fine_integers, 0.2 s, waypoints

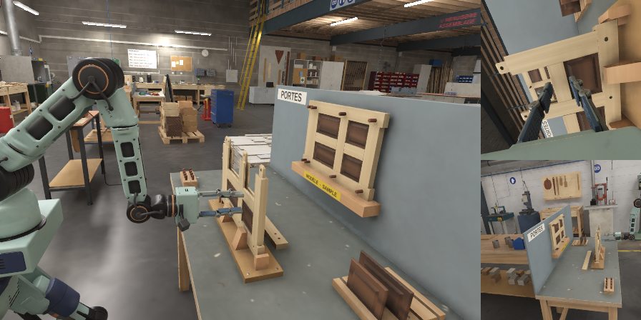R 634 -57 187, 100 -2 -4, -4 -1 -100, 41. Base. Camera 400 -789 564, 30 91 -30, 95 -30 4
63449,-5683,18655,-12384,12501,-12080,4129,0,0,0

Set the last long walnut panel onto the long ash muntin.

61913,-9043,19059,-13481,14183,-11920,2508,9,7,0
